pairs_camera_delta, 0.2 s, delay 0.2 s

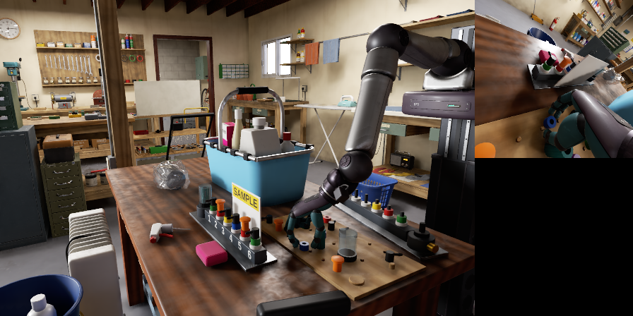R 175 220 833, 3 97 23, -95 -5 32, 30, tips 16 24 124, 24 69 126, 6 69 126, -10 41 65, -22 39 60. Base. Camera 435, -3 -97 -22

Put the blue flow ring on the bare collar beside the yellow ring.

position x=-1 y=+2 z=+0 grip=-26 thumb thumb_x=-1 thumb_y=+7 thumb_z=+0 index index_x=+0 index_y=-10 index_z=+0 middle middle_x=+0 middle_y=-10 middle_z=+0 ring ring_x=+0 ring_y=+0 ring_z=+0 little little_x=+1 little_y=+0 little_z=-1 | base forward=+0 left=+0 turn_left=+0.0
